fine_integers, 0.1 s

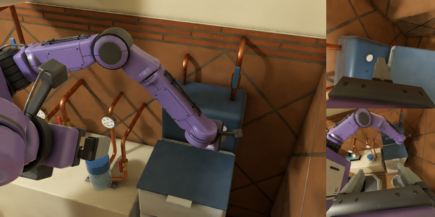R 429 -26 1192, -8 74 -67, 100 7 -5, 94. L 638 482 804, 25 70 -67, 1 -69 -72, 0. Camera 668 -326 1531, -23 76 -61, 96 29 1
42921,-2552,119244,-16600,-17473,-6911,9400,63757,48164,80384,-23171,1114,-3068,0

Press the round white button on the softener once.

42928,-2503,119226,-16596,-17479,-6911,9400,63757,49420,80463,-23169,1118,-3078,3
